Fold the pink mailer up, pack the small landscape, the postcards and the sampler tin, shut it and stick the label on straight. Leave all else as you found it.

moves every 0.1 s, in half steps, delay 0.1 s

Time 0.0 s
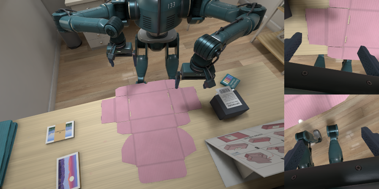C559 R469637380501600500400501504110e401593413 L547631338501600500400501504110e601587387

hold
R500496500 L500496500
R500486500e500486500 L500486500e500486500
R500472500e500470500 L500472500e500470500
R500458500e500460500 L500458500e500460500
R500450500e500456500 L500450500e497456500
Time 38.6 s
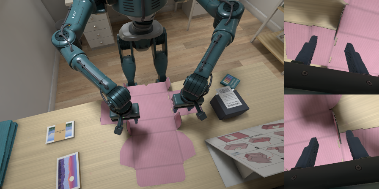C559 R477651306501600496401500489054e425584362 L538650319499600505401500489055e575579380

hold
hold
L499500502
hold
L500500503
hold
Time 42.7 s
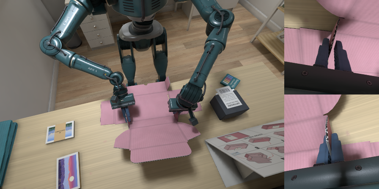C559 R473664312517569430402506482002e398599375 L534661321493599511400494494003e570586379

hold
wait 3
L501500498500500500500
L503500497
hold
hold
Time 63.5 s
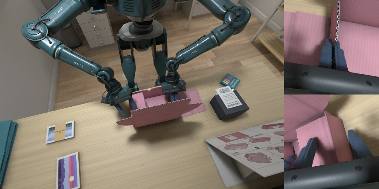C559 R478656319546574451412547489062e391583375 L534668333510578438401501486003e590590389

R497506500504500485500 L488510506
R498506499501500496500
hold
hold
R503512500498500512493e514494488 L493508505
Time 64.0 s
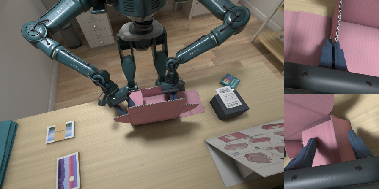C559 R478656319552571452416554489062e389584377 L533668333509578437401501488003e590590389

R507518501497500523500
R512522502497500529500 L493506505
R507528501499500530500
R506530502499500533500
R505536504498500537500
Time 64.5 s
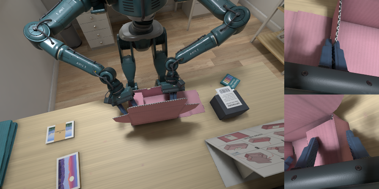C559 R480657319538578450408537487055e395582373 L533668333509578437401501487003e590590389

R506546505499500540500 L492506504
R506556505500500541500e570502467
R501564506503500538500
R499572507505500532500
R502506494501500498500 L502506494502500501500
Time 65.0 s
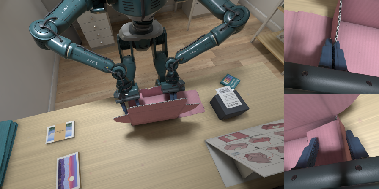C559 R481656318518581444402512486054e406579367 L533668334509577437401501487002e590591389

hold
R501508493502500501500
L499506502500502500500
hold
R497510500502500504489
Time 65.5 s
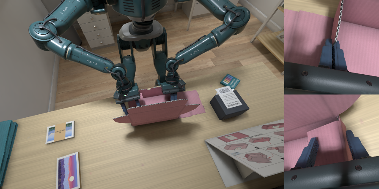C559 R482656318521581445402515486055e405579367 L534668333510578438401501486002e590591389

R493510499
R488512498503500503500
R486514499505500504500
R487516500
R490520500
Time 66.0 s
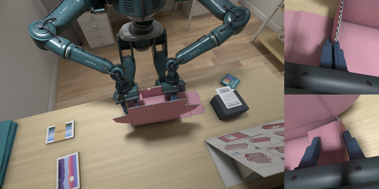C559 R481656317521582447402516485046e404579367 L534668333510578438401501486002e590591389

R490524500e504502498
R490526500505502504500
R490528500
R492528501
hold
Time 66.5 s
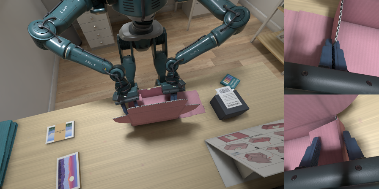C559 R481657317522582447402516486045e404578367 L534668333510578438401501486002e590590389

hold
R492512501506500487500
R492502501508500468500
R492496501508502458500
R494494501508502458500
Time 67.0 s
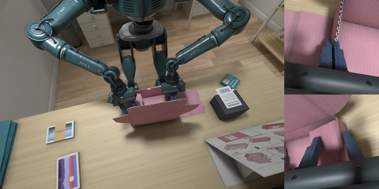C559 R480657317535579450406533487045e399580370 L534668333510578438401501486002e590590389

R497494500505500471500
hold
hold
hold
R501500498498500499500
R504500498
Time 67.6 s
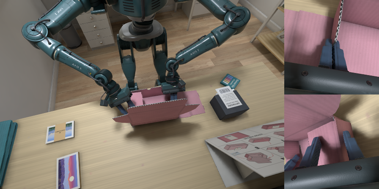C559 R479656317548574452413548488044e392583375 L534668333509578438401501487002e590590389

R506504499500500497500
R504508501
R504514501
R503518503
R503518503501500498500
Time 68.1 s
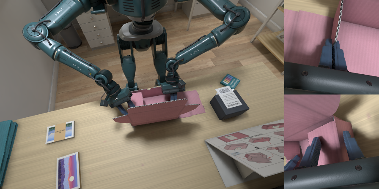C559 R480656317548573451414549488044e392585375 L534668333510578438401501486002e590590389

R502518501501500496500
R502520501e504506498
R503520503503498497500e504506498
R501502498500500500497 L501502498500500500500
R503498500501500498500
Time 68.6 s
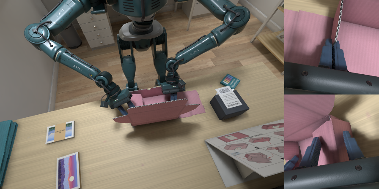C559 R479659317550571451415551488044e392586375 L534668333510578438401501486002e590590389

R503498500501500498500
hold
hold
hold
R503500503500500500495 L497502500500500500505
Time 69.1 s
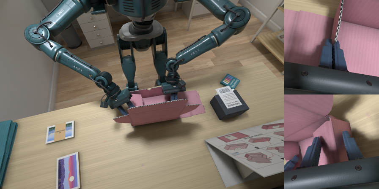C559 R479658317550571451415552488043e392586375 L534668333510578438401501486002e590590389

R502498504502498501500 L498508499504500501500
R501494506503498503496 L497514497509500502500
R500494503502498501500 L500520497513500500500
L500522497514500501500
L500522497513500500505
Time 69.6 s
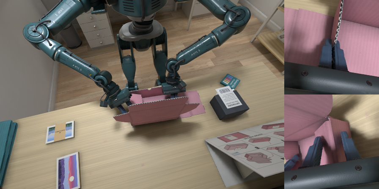C559 R479657318549573452414550488037e392584375 L534669333509581441401501486003e590590389

L500520497510500500500
L500518497506500499500
hold
hold
R501502498500500500500 L501502498500500500500
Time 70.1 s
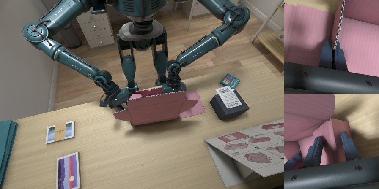C559 R479657318549573452414550488037e391584375 L534671333508585447401501486003e589590389

hold
hold
R500500500
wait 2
L497506497
L497510497
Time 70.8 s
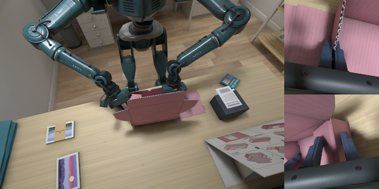C559 R479657317549573452414550488037e391584375 L534671332508585448401501486003e590590389

L497512497
hold
hold
hold
R500502497500500500490
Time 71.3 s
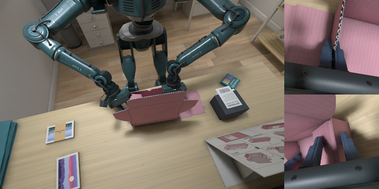C559 R479657317549573452414550488037e391584375 L534671332508585448401501486003e589590389

R497506497
R495510496
R501510498501500498500
R501514498503500497500
R501518498
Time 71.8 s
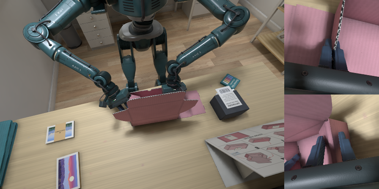C559 R478658317549572452414550488028e391585375 L534671332508585448401501486003e589590388

R501518498
R503520500500500503500
R503520500499500507500
R504520501500500510500
R504518501501500511500
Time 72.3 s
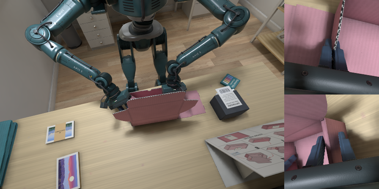C559 R478661317547573451413547488028e392587375 L534671332508585448401501486003e589590388

R504518501501500511500
R506518499500500510500
R506518499500500510500
R504518501501500508500
R504514501501498506500
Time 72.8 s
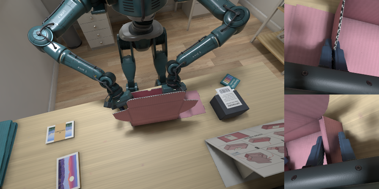C559 R478663317540577450409539488028e395587373 L534671332508585448401501486003e589590389

hold
hold
R500510500502500507492 L500510497494500498500
R498512499500500516500 L499506494488500498500
R498512499499500520500 L501502493484500497500
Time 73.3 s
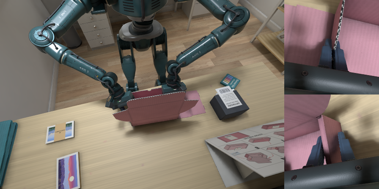C559 R478664317534579450406532487022e397587372 L534671332509584446401501486003e589590389

R503510500498500522500e529490483 L501500493481500498500
R503510500498500519500e528492484 L499500494481502498500
R503508500499500517500e527492486 L498500496481502498500
R503508500500500510500 L499500494
hold
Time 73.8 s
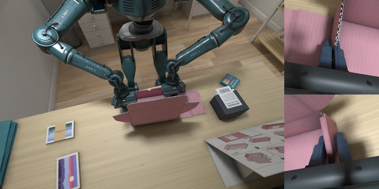C559 R478665317521583448402516487021e403585369 L534669332510578439401501486003e590591389

hold
hold
L501504496490500500507
hold
hold
L500504497
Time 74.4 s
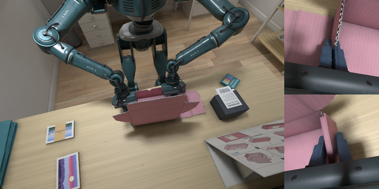C559 R478665317521583448402516487021e403584368 L534669331510578438401501486003e590592389

L500504497493502499500
hold
L500504497
hold
R501504498502500501490
R500504500499500507490
R498504499497498513490
R496504499497498516500
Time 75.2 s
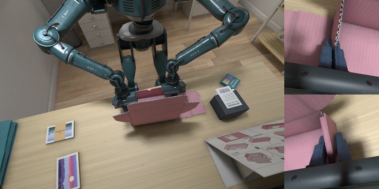C559 R478665317519583448402514487019e404584368 L534669331510577437401501486003e590592389

R494504501499500517500
R496506499500502516491
R497506497500500513492
R498506499500500503492
R497504500501500493493
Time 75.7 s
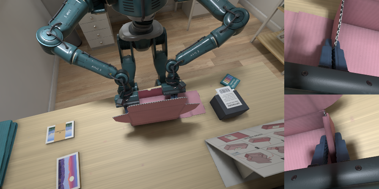C559 R477665317509584447401502486015e408583366 L534669331510577437401501486003e590592389

R497504500502500488493
R500504500502500488494
R500504500500500497494
R500504500499498504494
R501504498501498508500e516494493
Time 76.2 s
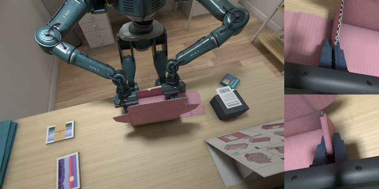C559 R477665317513584446401507487011e406584367 L534669331510577437401501486003e590592389

R501504498500500510500
R500504500499500507500
hold
hold
L498500499497500500512
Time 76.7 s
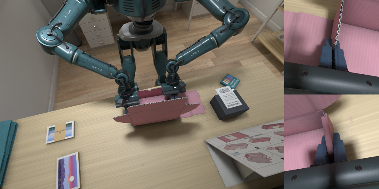C559 R477666317508584446401501486009e409583366 L534669331510577437401501486003e590592389

R501504498501500498500 L500490500500500500500
L503450505497502500500e519468505
L512408514e536446513
L529414534497502500500e550446527
L545450552499502502500e560464543
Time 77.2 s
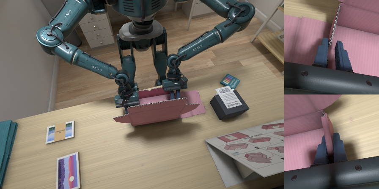C559 R477666317509584446401501486009e409583366 L535659333509577437401501487015e594585391

L558492572497500500500
L559522586493500499500
R500502500501500496500 L544546595488500498500
R497502500502500491500 L528556589484500497500e526552544
R493504499504500475500 L515558558480498497500e505554522
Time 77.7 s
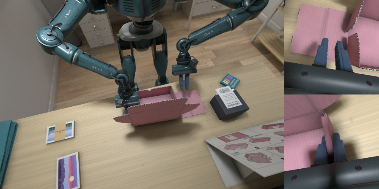C559 R477666317509584446401502486009e408583366 L548657353508573432401500488015e609586405

R488504498504500463500 L508552522477498497500e491554508
R490502500504500473500 L503532487484500497500e490530497
L503512464e492504491
L506502451497500500500e493494489
R501502498499500502500 L506502454e495494491
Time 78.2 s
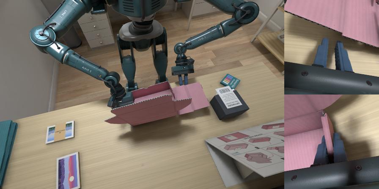C559 R475666317526582449403522486009e399585370 L550667357510562422401500487015e609595407

R503502500498498512500 L509504463e498492493
R507502501496496525500 L512502476500500503500
R512502502495492532500 L510494485500500516500
R512504502495492532500e549484478 L503488493501500527500
R504504501496494525500 L498488496502500522500
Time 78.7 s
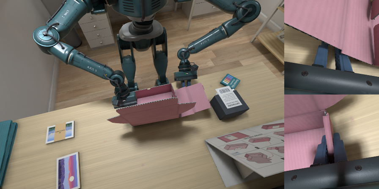C559 R477666317516584448402509485010e405584367 L553668349507562422401495487015e609593408

hold
hold
hold
L501478496504502511538
R497504500499498504500 L500458490508504525500
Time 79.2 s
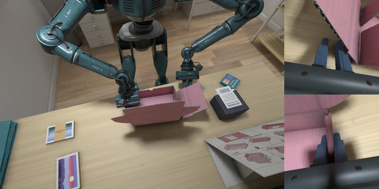C559 R478665317509584447401500483011e409582365 L552667348501564423402486487015e612592410

R497504500500500503500 L491452485509504530500
R496504499499502502500 L481456482510504529500
R496504499500504500495 L472460477512504530500e506468502
R496504499501504498500 L472464477509504528500e503470497
R496504499501504498500 L481476485505504517500
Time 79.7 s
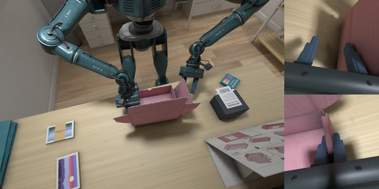C559 R477666317509584446401501485009e409583366 L549656344482568429408463488052e617583416

L491492495502502507500
L498500499
L500500500
hold
hold
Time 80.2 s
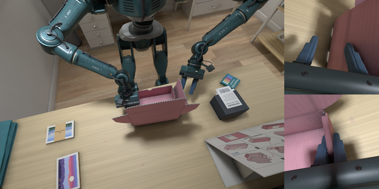C559 R477666317509584446401502486009e409583366 L547653342475568431411456489052e617581415

R497504500500500503500 L502496468505502504500
R497504500501500506500 L502492440508504506500
L495490432509506508500
R500504500502498504500 L487492443508506509500
R500504500500498503500 L474494456507504511500
